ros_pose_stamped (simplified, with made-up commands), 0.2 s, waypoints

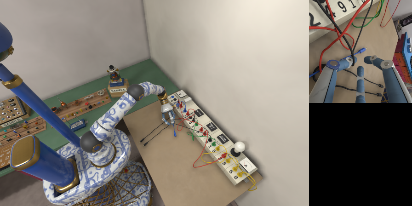R 558 34 65, -10 -72 -68, -90 -22 37, 21, tips 0 -19 147, 16 9 146, -16 9 146. Base. Camera 235 -506 1052, 24 60 -76, 88 -47 -10
pose: {position: {x: 0.5576, y: 0.0344, z: 0.0654}, orientation: {x: 0.761, y: -0.512, z: 0.173, w: 0.360}}
gripper: {position: 0.0208}
thumb: {thumb_x: 0.0000, thumb_y: -0.0187, thumb_z: 0.1470}
index: {index_x: 0.0158, index_y: 0.0091, index_z: 0.1461}
middle: {middle_x: -0.0158, middle_y: 0.0091, middle_z: 0.1462}
base: {forward: 0.0000, left: 0.0000, turn_left: 0.000}

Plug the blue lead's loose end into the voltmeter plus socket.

pose: {position: {x: 0.5673, y: 0.0340, z: 0.0704}, orientation: {x: 0.796, y: -0.484, z: 0.168, w: 0.321}}
gripper: {position: 0.0212}
thumb: {thumb_x: 0.0000, thumb_y: -0.0185, thumb_z: 0.1469}
index: {index_x: 0.0161, index_y: 0.0094, index_z: 0.1462}
middle: {middle_x: -0.0161, middle_y: 0.0092, middle_z: 0.1463}
